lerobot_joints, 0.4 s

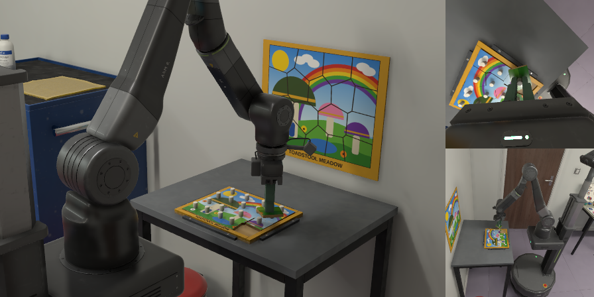R joints 6 38 104 0 37 43, 457 -110 868, 0 0 -100, -76 -65 0, 10. Torso joints 458. Base. Camera -597 -908 1454, 70 63 -32, 67 -74 1
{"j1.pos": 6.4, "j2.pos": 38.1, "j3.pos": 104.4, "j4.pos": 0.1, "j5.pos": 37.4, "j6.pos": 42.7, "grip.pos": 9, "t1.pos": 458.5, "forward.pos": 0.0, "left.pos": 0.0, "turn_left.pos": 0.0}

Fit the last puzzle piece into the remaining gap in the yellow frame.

{"j1.pos": 3.3, "j2.pos": 36.2, "j3.pos": 110.8, "j4.pos": 0.0, "j5.pos": 32.9, "j6.pos": 84.1, "grip.pos": 0, "t1.pos": 458.5, "forward.pos": 0.0, "left.pos": 0.0, "turn_left.pos": 0.0}
